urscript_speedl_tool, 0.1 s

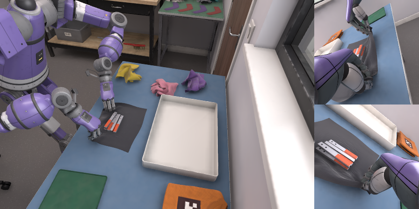R -264 718 553, -14 99 4, 96 14 -24, 0, tips 14 46 122, 22 55 126, 3 54 126, -13 47 122. L -238 748 748, 1 100 -4, -28 4 96, 10, tips 16 -36 123, 21 -60 125, 4 -62 125, -13 -63 122. Base. Camera 762, 2 69 72, 100 -3 0

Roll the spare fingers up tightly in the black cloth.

speedl(in_tool([0.000, 0.000, 0.000, 0.00, 0.00, 0.00]), a=5) # right
rq_move(255) # right
set_thumb([0.000, 0.000, 0.000]) # right
set_index([0.000, 0.000, 0.000]) # right
set_middle([0.000, 0.000, 0.000]) # right
set_ring([0.000, 0.000, 0.000]) # right
speedl(in_tool([0.000, 0.000, 0.000, 0.00, 0.00, 0.00]), a=5) # left
rq_move(239) # left
set_thumb([0.000, 0.000, 0.000]) # left
set_index([0.000, 0.000, 0.000]) # left
set_middle([0.000, 0.028, -0.007]) # left
set_ring([0.000, 0.009, 0.001]) # left
set_base([0.000, 0.000, 0.00])
